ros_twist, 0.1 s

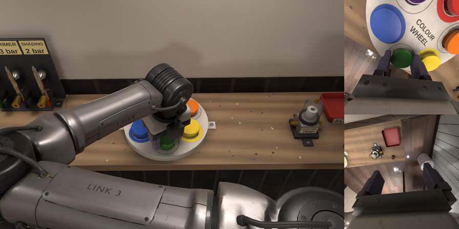R 459 -139 310, 0 0 -100, 0 -100 0, 94. L 393 384 45, 10 5 -99, 46 -89 0, 49. Base. Camera -66 379 637, 66 -2 -75, -4 -100 -1

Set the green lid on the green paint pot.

right_twist: {linear: {x: 0.000, y: 0.000, z: 0.000}, angular: {x: 0.00, y: 0.00, z: 0.00}}
right_gripper: {position: 0.094}
left_twist: {linear: {x: 0.000, y: 0.000, z: 0.000}, angular: {x: 0.00, y: 0.00, z: 0.00}}
left_gripper: {position: 0.053}
cmd_vel: {linear: {x: 0.000, y: 0.000}, angular: {z: 0.00}}
